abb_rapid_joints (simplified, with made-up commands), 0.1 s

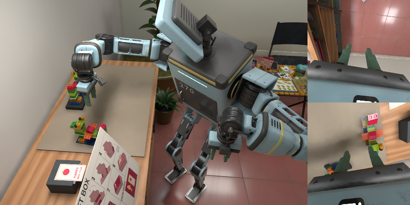R joints 121 47 -81 91 96 -105 102, 526 -287 236, 0 0 -100, 83 55 0, 50. L joints 122 71 -81 134 105 -101 98, 340 301 203, 0 0 -100, -56 83 0, 40. Torso joints 443. Base. Camera 885 479 963, -52 -52 -68, -71 70 1
T_ROB_R: MoveAbsJ [121.1,47.2,-81.2,91.2,96.3,-104.9,101.7], v10, fine, tool0;
T_ROB_R: g_MoveTo 50.1;
T_ROB_L: MoveAbsJ [121.8,71.4,-80.7,134.0,105.0,-100.9,98.0], v10, fine, tool0;
T_ROB_L: g_MoveTo 39.7;
Set_torso [443.3];
Set_base [0.0,0.0,0.0];

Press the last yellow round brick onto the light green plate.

Stop;
